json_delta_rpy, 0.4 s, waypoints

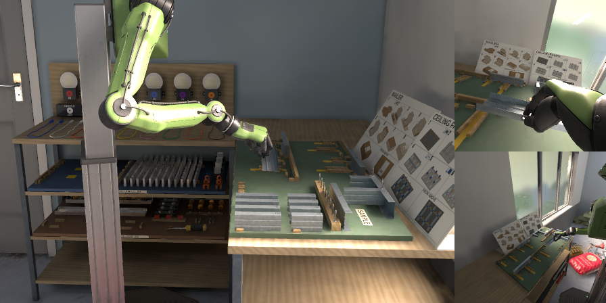R 392 -246 129, 38 28 -88, 87 -44 23, 0, tips 14 40 124, 23 50 125, 5 52 125, -10 43 55. Base. Camera -122 -1702 579, 25 93 -28, 96 -26 0

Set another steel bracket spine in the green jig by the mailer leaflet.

{"arm": {"position": {"x": -25.3, "y": -28.2, "z": 10.2}, "rotation": {"roll": -18.8, "pitch": 5.0, "yaw": 13.6}, "thumb": {"thumb_x": 4.6, "thumb_y": 22.5, "thumb_z": -10.0}, "index": {"index_x": -2.5, "index_y": -12.2, "index_z": -5.5}, "middle": {"middle_x": 0.6, "middle_y": -8.7, "middle_z": -4.7}, "ring": {"ring_x": 0.0, "ring_y": -0.4, "ring_z": 0.4}}}
